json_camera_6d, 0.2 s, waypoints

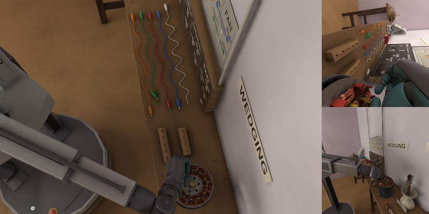R 92 212 1200, 66 2 75, -29 -91 28, 0, tips 16 38 102, 19 59 104, 7 36 86, -9 32 79, -18 32 70. Base. Camera 1342, 0 -35 -94
{"arm": {"position": [0.092, 0.212, 1.200], "rotation": [-0.693, 0.409, 0.594, -0.294, -0.912, 0.285], "gripper": 0.000, "thumb": [0.016, 0.038, 0.102], "index": [0.019, 0.059, 0.104], "middle": [0.007, 0.036, 0.086], "ring": [-0.009, 0.032, 0.079], "little": [-0.018, 0.032, 0.070]}, "base": [0.000, 0.000, 0.000]}

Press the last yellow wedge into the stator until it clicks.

{"arm": {"position": [0.091, 0.205, 1.191], "rotation": [-0.693, 0.404, 0.596, -0.294, -0.914, 0.279], "gripper": 0.002, "thumb": [0.027, 0.031, 0.109], "index": [0.019, 0.059, 0.104], "middle": [0.006, 0.036, 0.086], "ring": [-0.009, 0.031, 0.078], "little": [-0.018, 0.032, 0.071]}, "base": [0.000, 0.000, 0.000]}
